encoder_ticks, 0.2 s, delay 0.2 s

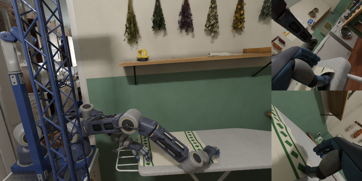R joints 108 70 -2 58 102 54 -127, 118 -882 908, 35 -51 -79, 45 -65 61, 42, tips 14 12 103, 17 66 105, 4 66 105, -10 66 102. L joints -41 86 74 97 11 -12 -95, 127 -519 907, -33 -48 -82, 47 67 -58, 41, tips 12 -12 104, 18 -66 105, 3 -66 106, -10 -66 102. Torso joints 534. Camera -562 -507 1470, 97 1 -24, -1 -100 -7
3280,2846,2025,2712,3212,2658,602,42,14,12,103,17,66,105,4,66,105,-10,66,102,1579,3027,2891,3148,2171,1915,962,41,12,-12,104,18,-66,105,3,-66,106,-10,-66,102,534

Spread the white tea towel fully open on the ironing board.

3287,2845,2021,2702,3204,2666,614,41,12,13,105,18,66,105,4,66,105,-10,66,102,1590,3021,2895,3178,2170,1898,967,41,12,-12,104,18,-66,105,3,-65,106,-11,-66,102,534
